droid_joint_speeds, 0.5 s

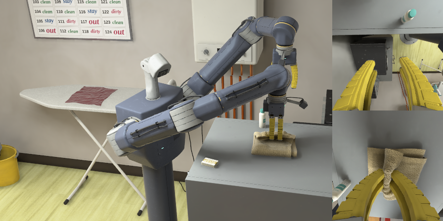R joints 121 9 -97 62 -109 130 -16, 635 -21 37, 0 0 -100, 41 -91 0, 7. L joints 145 28 -119 78 -91 128 112, 545 219 132, 0 0 -100, -90 -43 0, 60. Camera 1333 -1443 946, -58 68 -44, 78 62 -8

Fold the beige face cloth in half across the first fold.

[-0.03, 0.01, 0.02, 0.05, 0.00, -0.03, 0.06, 0.95, 0.00, 0.00, 0.00, 0.00, 0.00, 0.00, 0.00, 0.46]
